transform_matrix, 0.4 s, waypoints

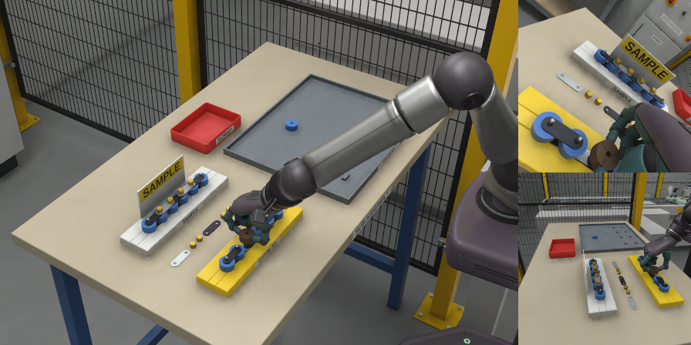R 529 323 42, 0 0 -100, 100 -9 0, 16, tips 17 25 107, 17 68 108, 6 44 68, -10 40 60, -21 39 55. Camera -27 1287 1125, 37 -68 -63, -88 -48 0
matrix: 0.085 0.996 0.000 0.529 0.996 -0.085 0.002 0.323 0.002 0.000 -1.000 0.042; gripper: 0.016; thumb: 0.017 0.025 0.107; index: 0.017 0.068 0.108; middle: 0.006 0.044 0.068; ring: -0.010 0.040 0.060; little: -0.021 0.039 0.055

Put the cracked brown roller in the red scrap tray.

matrix: 0.085 0.996 -0.001 0.529 0.996 -0.085 0.002 0.324 0.002 -0.001 -1.000 0.061; gripper: 0.002; thumb: 0.017 0.028 0.105; index: 0.018 0.062 0.106; middle: 0.006 0.044 0.064; ring: -0.010 0.041 0.058; little: -0.021 0.040 0.052
